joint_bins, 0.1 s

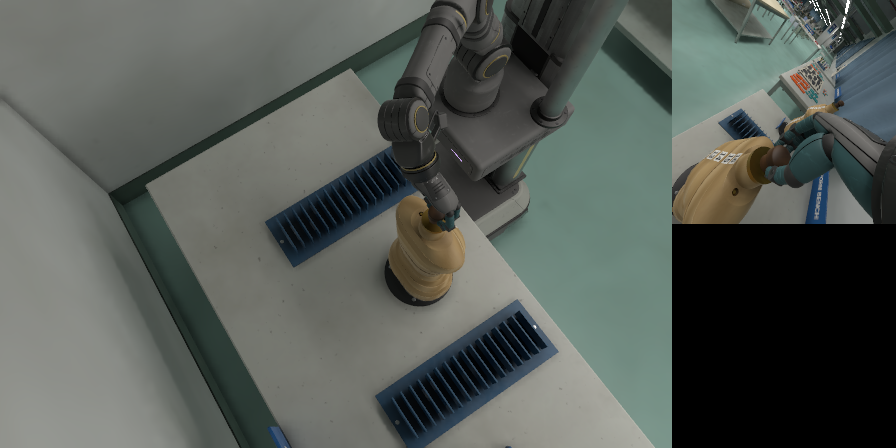R joints 3 18 39 74 21 74 -62, 407 288 403, -1 -1 -100, -4 100 -1, 24, tips 11 19 104, 19 55 106, 3 56 106. Torso joints 484. Base. Camera 714 523 1302, -15 -33 -93, -84 54 -6

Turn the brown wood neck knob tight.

122 115 124 141 113 110 174 27 128 128 128 128 128 128 128 127 128 128 128 128 128
